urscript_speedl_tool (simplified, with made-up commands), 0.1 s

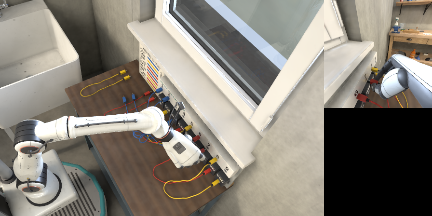R 222 1055 491, 47 83 30, 54 0 -84, 2, tips 24 51 176, 23 83 177, 10 65 88, -14 61 79, -31 59 72. Base. Camera 1248, 5 83 55, 100 -7 0

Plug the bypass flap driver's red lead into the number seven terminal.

speedl(in_tool([0.008, 0.002, 0.001, 0.02, -0.01, -0.02]), a=5)
rq_move(255)
set_thumb([0.000, 0.020, -0.005])
set_index([0.005, -0.015, -0.005])
set_middle([0.000, 0.000, 0.000])
set_ring([0.000, 0.000, 0.000])
set_little([0.000, 0.000, 0.000])
set_base([0.000, 0.000, 0.00])
